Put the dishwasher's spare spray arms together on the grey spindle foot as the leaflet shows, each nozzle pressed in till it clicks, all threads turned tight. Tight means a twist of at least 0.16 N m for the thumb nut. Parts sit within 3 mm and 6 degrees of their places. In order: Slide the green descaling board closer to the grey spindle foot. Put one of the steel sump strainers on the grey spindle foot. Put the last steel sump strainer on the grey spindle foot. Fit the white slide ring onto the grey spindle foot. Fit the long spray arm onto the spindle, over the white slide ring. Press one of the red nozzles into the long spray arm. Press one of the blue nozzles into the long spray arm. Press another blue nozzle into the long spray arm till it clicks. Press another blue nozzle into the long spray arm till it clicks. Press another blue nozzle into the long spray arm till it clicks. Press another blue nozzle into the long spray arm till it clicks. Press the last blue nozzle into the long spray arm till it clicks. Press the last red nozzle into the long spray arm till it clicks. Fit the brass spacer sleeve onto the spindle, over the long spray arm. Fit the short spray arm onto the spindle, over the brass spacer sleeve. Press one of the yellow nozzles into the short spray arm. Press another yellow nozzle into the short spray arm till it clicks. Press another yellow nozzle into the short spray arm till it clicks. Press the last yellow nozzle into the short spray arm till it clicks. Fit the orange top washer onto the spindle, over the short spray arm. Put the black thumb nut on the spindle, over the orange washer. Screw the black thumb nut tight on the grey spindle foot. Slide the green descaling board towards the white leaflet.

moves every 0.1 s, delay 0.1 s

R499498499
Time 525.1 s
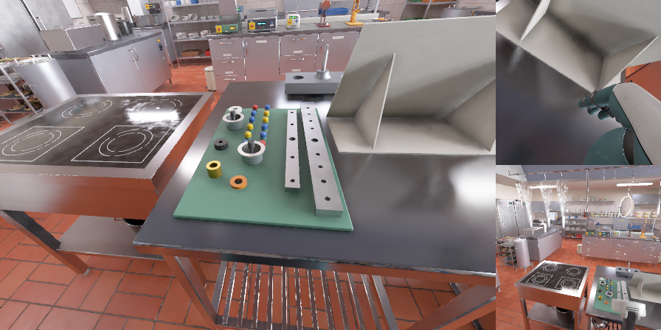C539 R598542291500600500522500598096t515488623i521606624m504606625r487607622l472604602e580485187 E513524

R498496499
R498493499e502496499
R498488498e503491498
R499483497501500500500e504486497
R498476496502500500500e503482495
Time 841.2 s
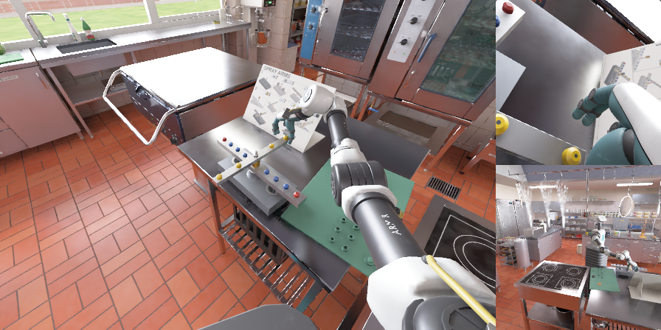C544 R532622416500600500444500583062t515508624i523585625m507586625r490540566l479539560e555584319 E483544

R501480496
R500477498
R499482498
hold
hold
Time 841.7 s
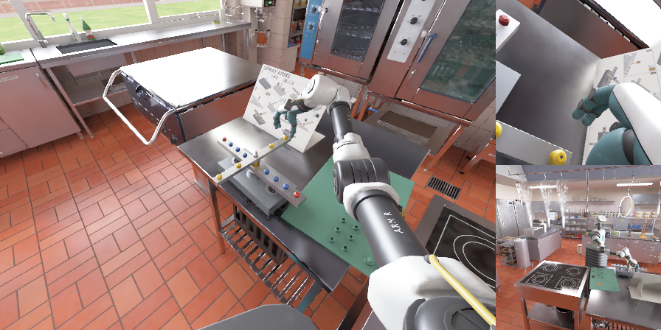C544 R532613415500600501444500583062t515508624i523585625m507586625r490540566l479539560e555582320 E483544

hold
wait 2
Rt500498500i499503501m499495499
Rt500492501i497510501m498479490
Rt500485500i494516500m499462469
Rt500483498i494515498m500465460
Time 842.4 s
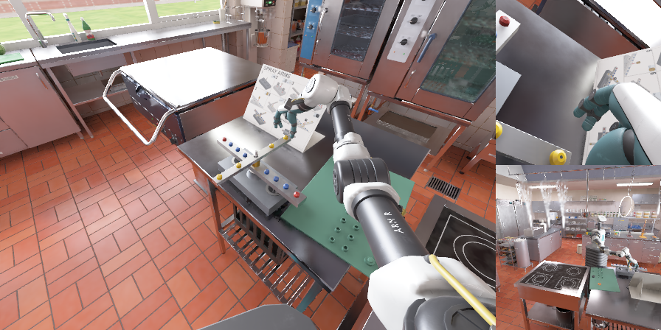C544 R532614415500600500444500583064t515503625i522593626m505571619r490540566l479539560e555582320 E483544

Ri495510498m502481462
Rt500493498
Rm500499491
Rm500500497
hold
R502498498500501500500t500513502i499488502
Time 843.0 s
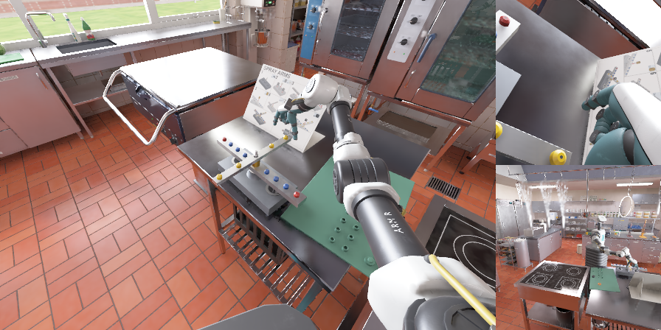C544 R532614415500600500444500583072t515488623i516606624m506544575r490540566l479539560e555582320 E483544

R514498493500504500500t500517500i499482497
R529500488500507500500t500516497i499483496
R543504484500511500500t500512491i500486486
R550508482500513500500t501512484i501489486
R552511480500513500500t501508488i501496493
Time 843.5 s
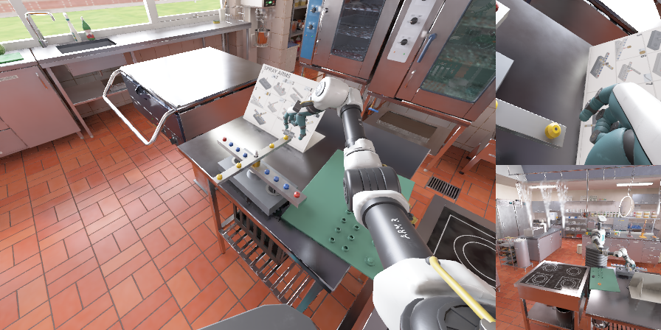C544 R543615411500600500452500588042t515507620i515584619m506544574r490540566l479539560e563587316 E483544

R552512480500513500500t500505491i501498495
R550513481500513500500t499501500i500499500
R550513482500513500500t500505500i501494498m500500498r500501498l500500498
R550514482500513500500t500503500i500498500m500499500r500500499l500500499
R551514481500513500500t501507497i501495498m500500498r500500498l500500498
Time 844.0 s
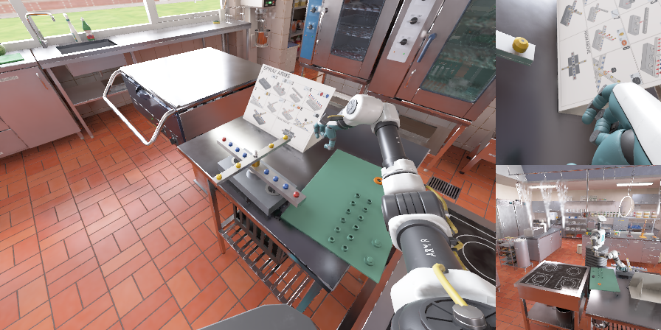C544 R572623402500600501477499597027t515517609i516575609m506544573r490540565l479539559e585592301 E483544

R551515481500512500500t501498498i500503499m500500501r500500501l500500501
R551515481500512500500
R551516481500513499500t500496500
R550517481500513499500
R549517482500513500500
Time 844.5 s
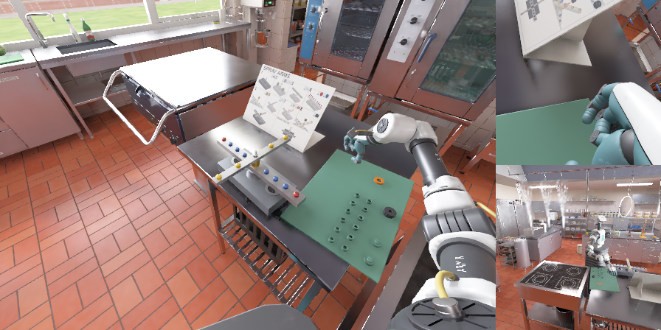C544 R596631394500600500497500600028t516517607i516577608m506544574r490540566l479539559e596590291 E483544

R549519482500513500500
R548521482500512500500
R545523483500511499500
R534522487500509499500
R521519492500506500500
